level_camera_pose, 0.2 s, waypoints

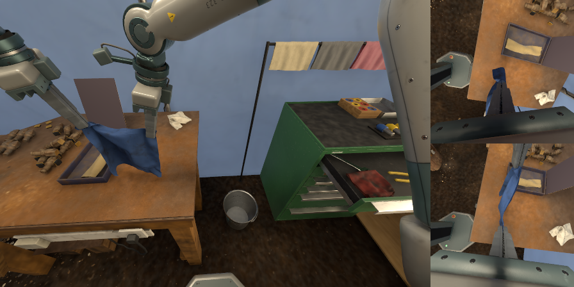R -190 274 350, -30 95 7, -6 -10 99, 2. L -375 238 346, 7 99 15, -45 -11 89, 2. Base. Head -3 42. Camera 591, 0 67 74, 100 0 0
R452569337470595507494490599002 L406559337507599515455489589002 B500500500 E500500

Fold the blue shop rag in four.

R455565338481598509494490599000 L407562336508599513476489597001
